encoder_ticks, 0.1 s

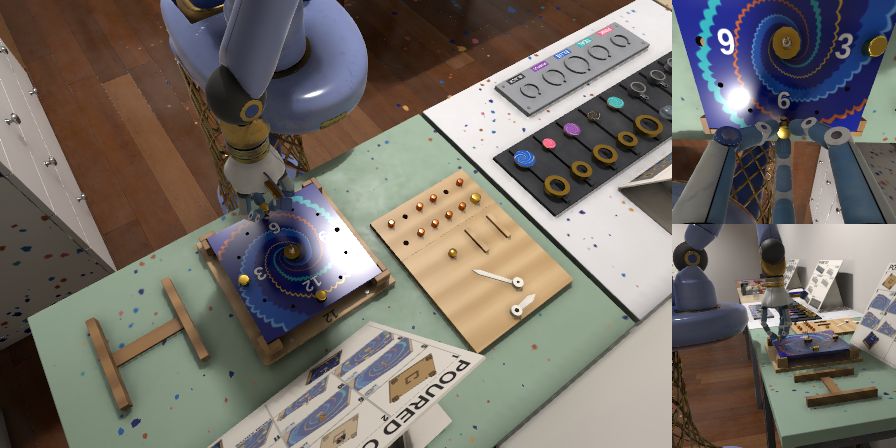R joints -13 34 -52 139 57 31 33, 314 -166 77, 1 0 -100, -48 -88 0, 14, tips 0 -15 146, 13 8 146, -13 7 147. Torso joints 586. Base. Camera 721 -294 715, -41 29 -86, 55 83 1
1901,2430,1461,3625,2691,2405,2422,14,0,-15,146,13,8,146,-13,7,147,586,0,0,2048

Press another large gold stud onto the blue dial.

1907,2435,1471,3623,2701,2401,2417,0,0,-9,144,7,4,143,-6,2,142,586,0,0,2048
